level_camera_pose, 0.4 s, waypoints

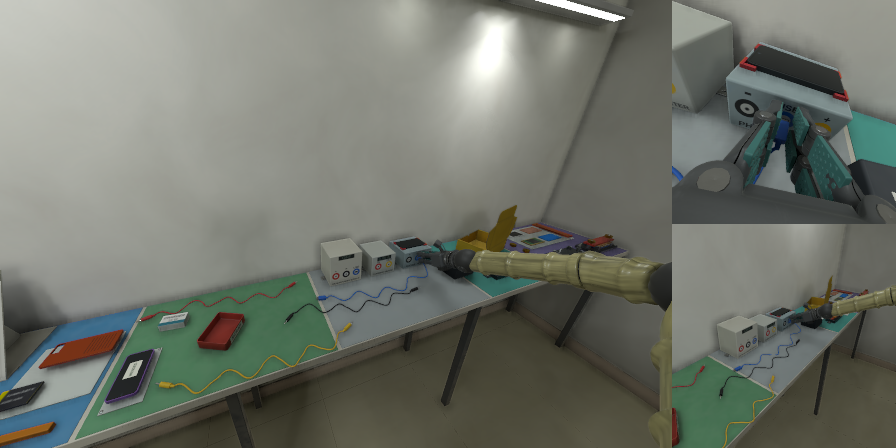R 409 565 899, -33 45 83, 93 0 37, 16. Camera 638, 0 40 92, 100 0 0
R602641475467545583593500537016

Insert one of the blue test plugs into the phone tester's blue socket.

R601641478466542584593500538000
